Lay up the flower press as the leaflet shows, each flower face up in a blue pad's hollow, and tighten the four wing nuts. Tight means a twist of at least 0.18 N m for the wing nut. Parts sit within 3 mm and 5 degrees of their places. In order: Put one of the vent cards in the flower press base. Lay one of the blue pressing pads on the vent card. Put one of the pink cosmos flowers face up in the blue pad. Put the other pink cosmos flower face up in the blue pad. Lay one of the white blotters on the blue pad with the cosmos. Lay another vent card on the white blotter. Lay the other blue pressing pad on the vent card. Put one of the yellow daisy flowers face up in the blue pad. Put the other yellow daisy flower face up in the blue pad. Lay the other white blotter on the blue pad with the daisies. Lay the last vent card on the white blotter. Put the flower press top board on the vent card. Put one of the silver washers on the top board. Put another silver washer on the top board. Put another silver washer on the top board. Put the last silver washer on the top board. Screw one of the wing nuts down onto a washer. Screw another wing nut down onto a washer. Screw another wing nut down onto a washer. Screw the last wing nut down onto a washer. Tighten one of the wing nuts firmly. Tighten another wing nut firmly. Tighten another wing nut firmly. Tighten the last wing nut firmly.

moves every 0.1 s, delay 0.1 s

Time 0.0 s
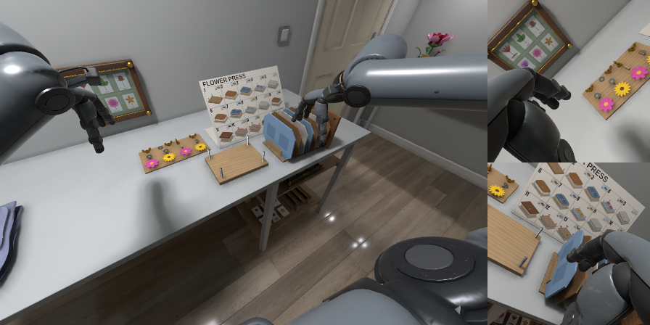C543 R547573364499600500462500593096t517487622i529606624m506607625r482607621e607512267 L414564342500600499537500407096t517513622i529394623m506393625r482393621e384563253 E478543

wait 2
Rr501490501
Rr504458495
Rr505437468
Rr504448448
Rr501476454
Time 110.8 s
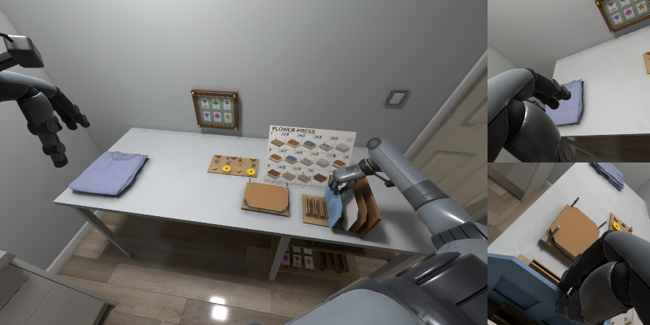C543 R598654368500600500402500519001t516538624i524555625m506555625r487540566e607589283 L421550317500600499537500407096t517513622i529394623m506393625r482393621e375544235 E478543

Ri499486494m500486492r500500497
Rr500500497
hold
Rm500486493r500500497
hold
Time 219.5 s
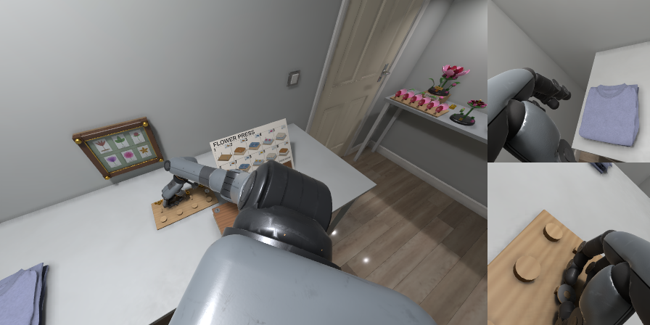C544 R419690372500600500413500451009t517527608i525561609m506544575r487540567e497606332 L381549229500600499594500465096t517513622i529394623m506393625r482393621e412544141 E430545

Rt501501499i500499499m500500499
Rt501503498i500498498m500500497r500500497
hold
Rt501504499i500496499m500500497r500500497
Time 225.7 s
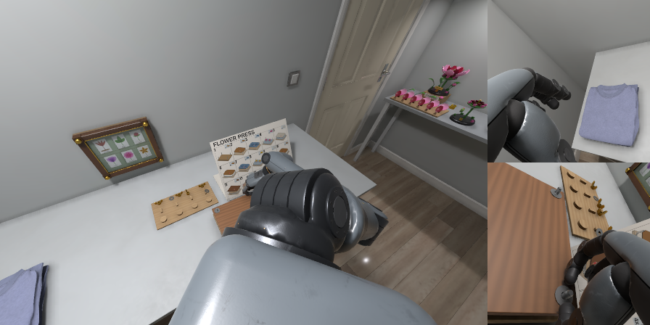C544 R512677378500600500400500502014t517525608i526565609m506545566r487542559e568601303 L381549229500600499594500465096t517513622i529394623m506393625r482393621e412544141 E430545

Rt500498500m500499507r500499505
Rt500501499r500499504
R500499500r500500503
R500492500m500501501r500500502
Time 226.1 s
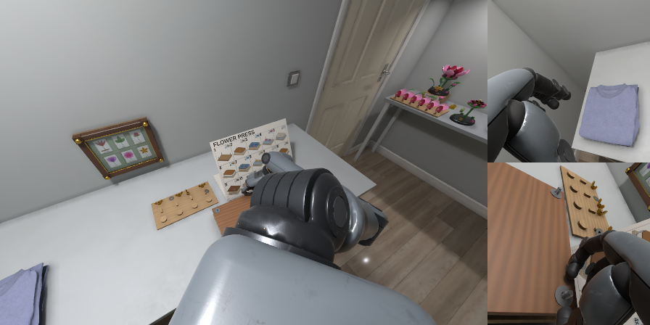C544 R512677378500600500400500502020t517521608i526571609m506543574r487540565e568601303 L381549229500600499594500465096t517513622i529394623m506393625r482393621e412544141 E430545

R500484500
R500480499r500500501
R501481499m500500501
R500489500
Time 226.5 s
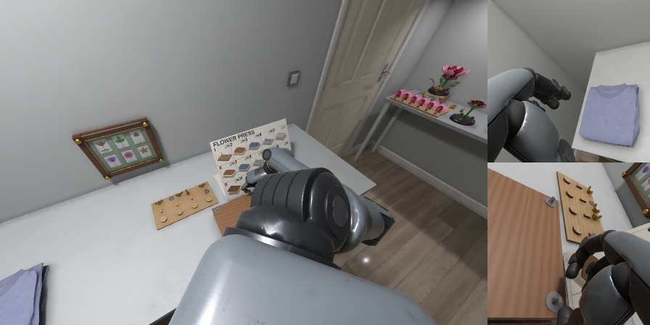C544 R512671377500600500400500502020t517521607i526571609m506544574r487540566e570599303 L381549229500600499594499465096t517513622i529394623m506393625r482393621e412544141 E430545

hold
hold
R500500500
hold
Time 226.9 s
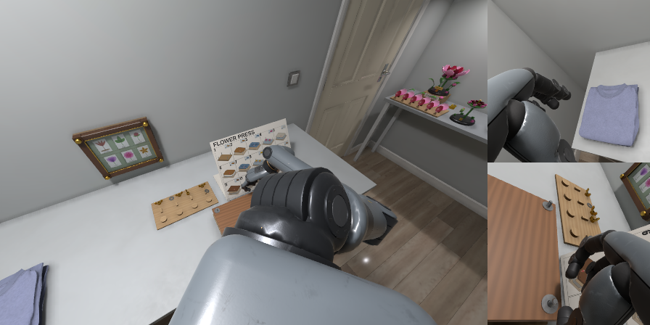C544 R512669377500600500400500502020t517522607i526571609m506544575r487540567e571598302 L381549229500600499594500465096t517513622i529394623m506393625r482393621e412544140 E430545

R497499497500502500500t500505500i499495500
R490500491500506500500
R481501483500510500500i499495500
R473501476500515500500i500497500
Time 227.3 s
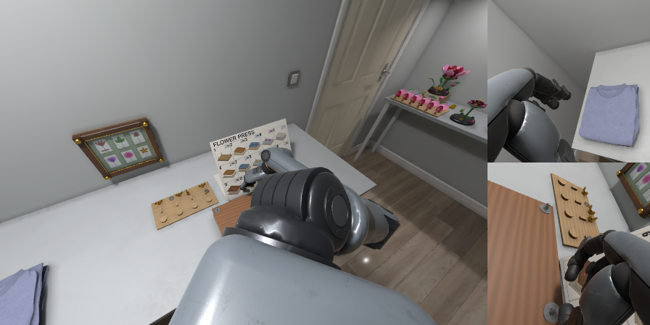C544 R509669375500600500400500508014t517525607i526567609m506544575r487540567e571598300 L381549229500600499594500465096t517513622i529394623m506393625r482393621e412544140 E430545

R469500474501518500500t500501500
R469499476501519500500t500502500
R470499480500519500500t500500499i500497499m500500499r500500499
R473500484500519500500t500501500i500500499m500500499r500499500
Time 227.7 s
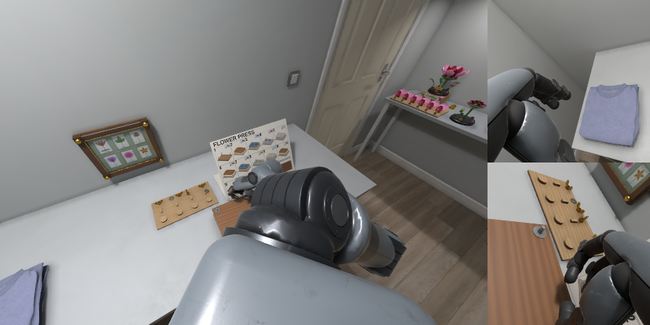C544 R496669364500600500406500535010t517528607i526565609m506544575r487540567e570603289 L381549229500600499594500465096t517513622i529394623m506393625r482393621e412544141 E430545

R476500489500519500500m500499500r500499500
R478500494501518500500i500501500m500500501r500500501e483514484
R481500497501518500500e489508494
R483500500500519500500e490508497
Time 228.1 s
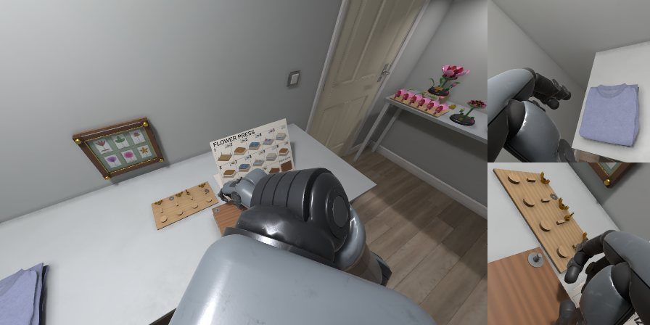C544 R485669360500600500420500559009t517528608i526565608m506544575r487540567e562611279 L381549229500600499594499465096t517513622i529394623m506393625r482393621e412544141 E430545

R484500502500519500500e488509499
R484501503501519500500e487509501
R483500503501519500500e486509503
R484500502500519500500e486509505
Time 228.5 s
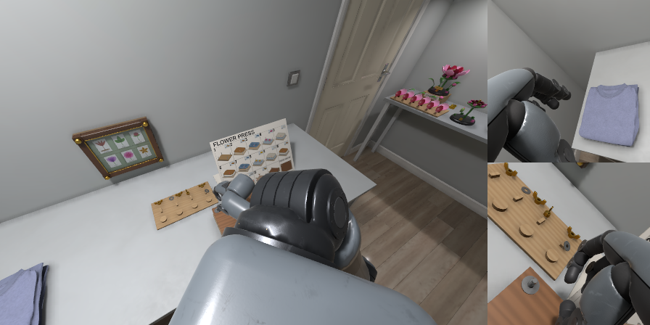C544 R478669361500600500440500580009t517528608i526564608m506544575r487540567e557614278 L381549229500600499594500465096t517513622i529394623m506393625r482393621e412544141 E430545

R484500502500518500500e486508508
R483500502501518500500e487507512
R484500503501519500500e487507515
R484500503500519500500e486506517
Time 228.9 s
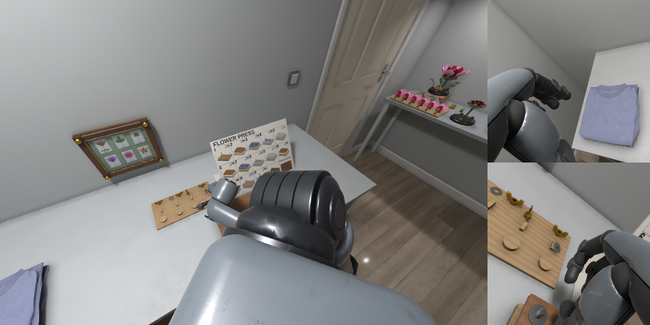C544 R470669362500600500465500594009t517528608i526564608m506544575r487540567e551618282 L381549229500600499594500465096t517513622i529394623m506393625r482393621e412544141 E430545

R484500503500519500500e482507515
R485500504500519500500e481507515
R487502505500519500500e479507514
R489502507500519500500e474508508
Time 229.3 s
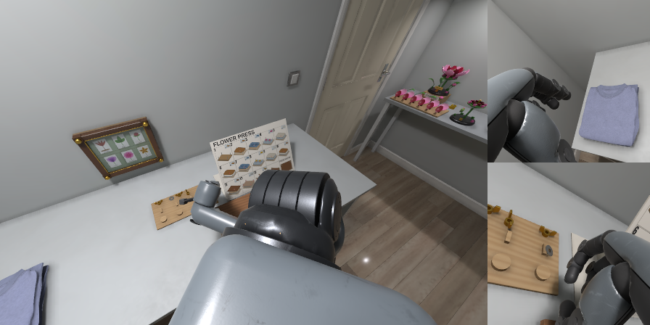C544 R464669363500600500493500600009t517528608i526564608m506544575r487540567e543621289 L381549229500600499594500465096t517513622i529394623m506393625r482393621e412544141 E430545

R490503508500518500500e474507509
R491504509500518500500e478504515
R493504511501518500500e477504513
R495505512500519500500e473504508
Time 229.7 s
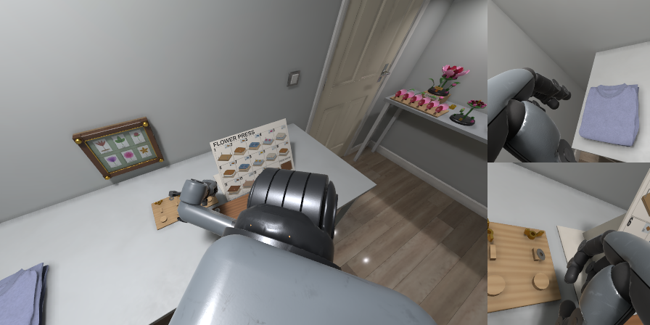C544 R460671367500600500522500598009t517528608i526564608m506544575r487540567e533624294 L381549229500600499594500465096t517513622i529394623m506393625r482393621e412544141 E430545

R495505513500519500500
R494505513500518500500
R494505512500518500500e474500512
R495505512500519500500e475498514
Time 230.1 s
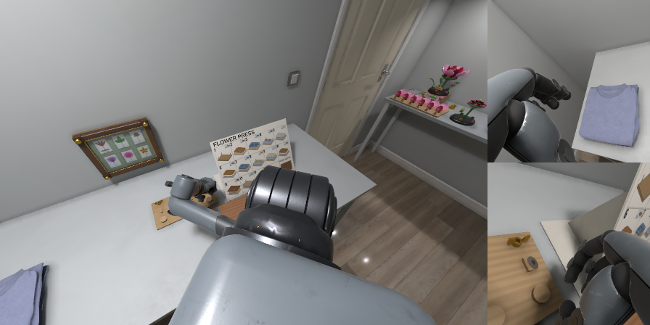C544 R457673372500600500548501588009t517528608i526564608m506544575r487540567e520625297 L381549229500600499594500465096t517513622i529394623m506393625r482393621e412544141 E430545

R495505513501518500500
R494505513501518500500
R494505512500519500500
R494505512500519500500
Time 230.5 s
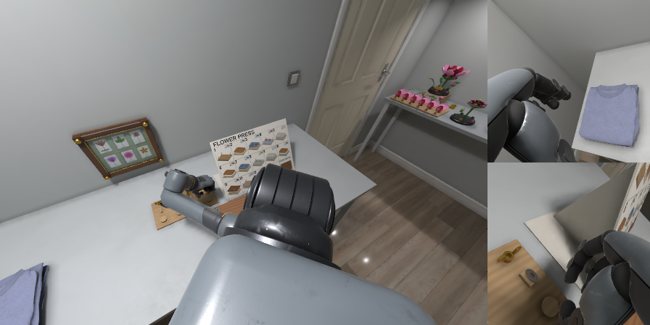C544 R454675378500600500571500570009t517528608i526564608m506544575r487540567e508624302 L381549229500600499594500465096t517513622i529394623m506393625r482393621e412544141 E430545

R495505512500518500500
R495505512500518500500
R495505513500518500500
R495505513500518500500
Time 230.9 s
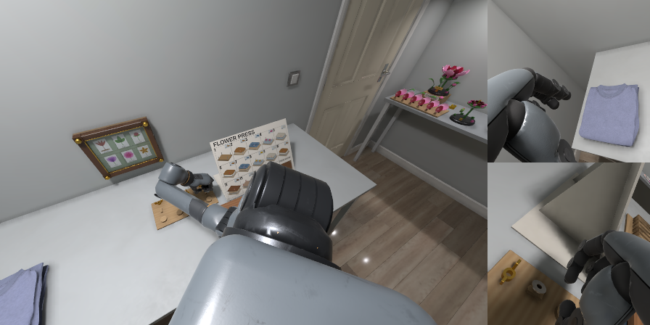C544 R452678383500600500588500547009t517528608i526564608m506544575r487540567e495620308 L381549229500600499594500465096t517513622i529394623m506393625r482393621e412544141 E430545

R500508512500515500500
R507514511500509500500
R510513509501504500500
hold
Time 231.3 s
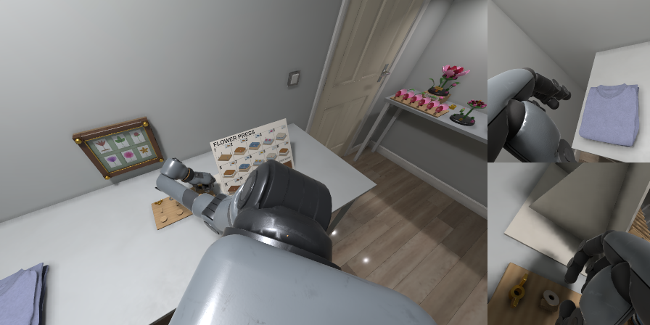C544 R454683389500600500596500529009t517528608i526564608m506544575r487540567e486614314 L381549229500600499594500465096t517513622i529394623m506393625r482393621e412544141 E430545

R501500501500500500500
hold
hold
R498507499t500497500i500503500
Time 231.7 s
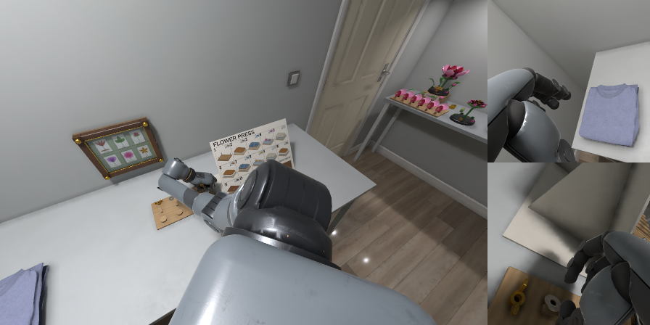C544 R454683389500600500596500529009t517528608i526564608m506544575r487540567e486613315 L381549229500600499594500465096t517513622i529394623m506393625r482393621e412544141 E430545

R496513499
R496514499t500495500i500505500
R497512499
R498510499
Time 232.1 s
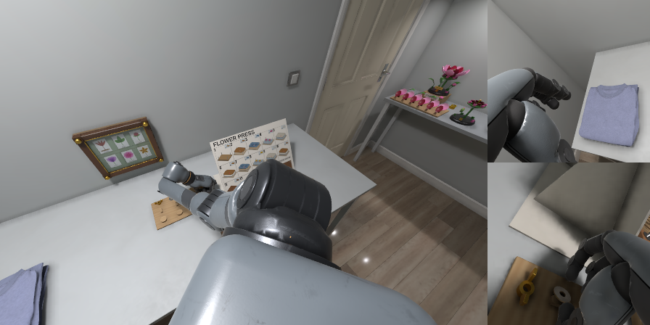C544 R452688389500600500596500529015t517524607i526568609m506544575r487540567e483611316 L381549229500600499594500465096t517513622i529394623m506393625r482393621e412544141 E430545

R499509500
R500505500
hold
R499500499
